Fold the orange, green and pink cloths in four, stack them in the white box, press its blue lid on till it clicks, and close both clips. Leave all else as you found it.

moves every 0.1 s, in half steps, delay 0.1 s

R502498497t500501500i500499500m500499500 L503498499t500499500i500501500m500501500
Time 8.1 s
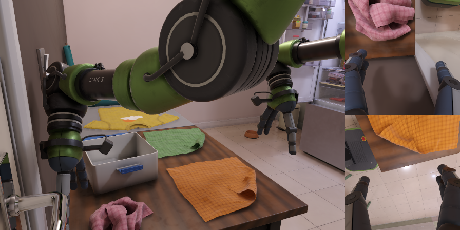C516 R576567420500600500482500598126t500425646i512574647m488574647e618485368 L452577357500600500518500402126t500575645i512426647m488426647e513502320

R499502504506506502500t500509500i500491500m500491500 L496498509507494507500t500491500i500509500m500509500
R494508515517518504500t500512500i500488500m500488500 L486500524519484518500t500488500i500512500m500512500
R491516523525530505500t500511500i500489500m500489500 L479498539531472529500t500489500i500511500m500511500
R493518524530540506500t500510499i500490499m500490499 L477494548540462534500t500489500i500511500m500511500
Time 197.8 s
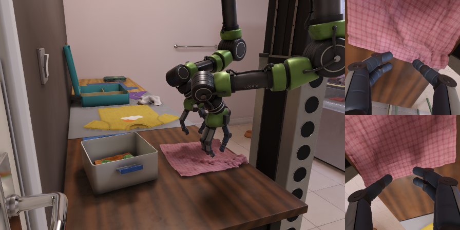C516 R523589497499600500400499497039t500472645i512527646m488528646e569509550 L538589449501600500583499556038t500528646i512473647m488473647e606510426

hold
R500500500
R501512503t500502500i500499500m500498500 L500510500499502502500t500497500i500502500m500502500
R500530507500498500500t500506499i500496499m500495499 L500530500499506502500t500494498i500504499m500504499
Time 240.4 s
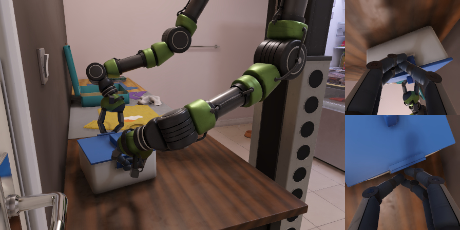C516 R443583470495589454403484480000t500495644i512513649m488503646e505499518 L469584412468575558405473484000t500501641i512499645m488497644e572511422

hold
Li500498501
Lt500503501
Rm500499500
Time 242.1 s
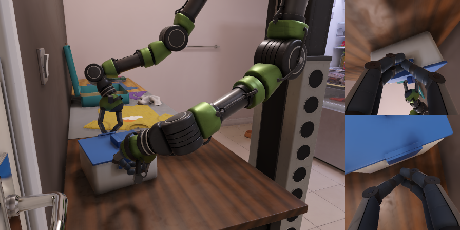C516 R441584474497588452404484477000t500495644i512504646m488503646e502497519 L471584407468574559405473483000t500507642i512496646m488497646e572511420

Lt500500501i500501500m500501500
R503498499 Lt500489494i500510495m500509495
Lt500479487i500518490m500517490
Lt500477486i500519489m500518489
Lt500486493i500512494m500512494
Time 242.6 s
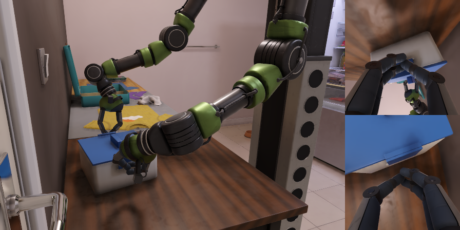C516 R441584474497588452404484477000t500495645i512504646m488503646e502497519 L471584407468574559405473483000t500502640i512500644m488500644e572511420

Lt500494498i500506498m500506498
Lt500501501i500501500m500501500
R501494506499500502500t500499501i500500501m500501501 L504494498t500504502i500497501m500498501
R495480514497502508500t500479507i500520506m500521507 L508480488t500521507i500476507m500477507
R488462528494506513500t500451506i500543506m500549506 L517462475t500552510i500454509m500454509
R482442541492508519500t500442501i500563499m500557502 L524442461t500565504i500435502m500434502
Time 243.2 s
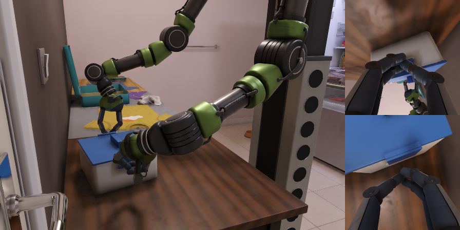C516 R440583475495587452404482478012t500484649i512514650m488514650e505500521 L472583406468574559405473483008t500514645i512487650m488488650e573511421

R481432550490510522500t500450494m500545497 L529432454t500551497m500452498
R483436546493510522500i500532493m500531493 L525436456t500530493i500467492m500467492
R487450537493508517500 L520452467
R493470522 L512472479t500505498i500493497
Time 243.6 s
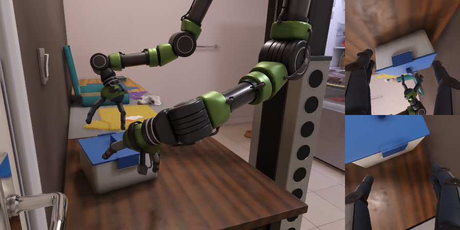C516 R437573482482584448406470484125t500428646i512570648m488568649e514504526 L476573399468574559405472483126t500574646i512429649m488430649e575511421

Lt500501500i500498499
L502494497m500499499
hold
Lt500499500
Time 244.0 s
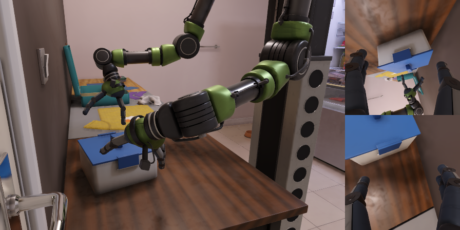C516 R436570484479582447406468486126t500425645i512574647m488574647e515505527 L477570397468574559405473483126t500577645i512425647m488425647e575511421

Lm500501500
Lt500499500
hold
hold
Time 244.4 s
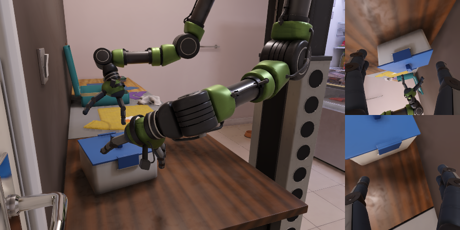C516 R436570484479582447406468486126t500425645i512574647m488574647e515505527 L477570397468574559405473483126t500575645i512425647m488427647e575511421

hold
hold
hold
hold
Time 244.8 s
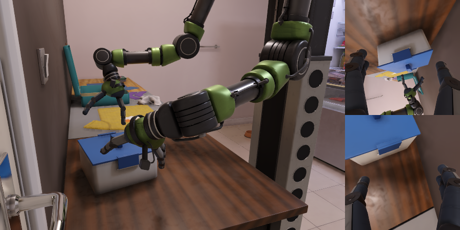C516 R436570484479582447406468486126t500425645i512574647m488574647e515505527 L477570397468574559405473483126t500575645i512425647m488427647e575511421

hold
hold
hold
hold
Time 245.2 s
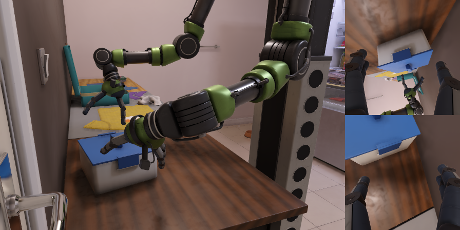C516 R436570484479582447406468486126t500425645i512574647m488574647e515505527 L477570397468574559405473483126t500575645i512425647m488427647e575511421

done
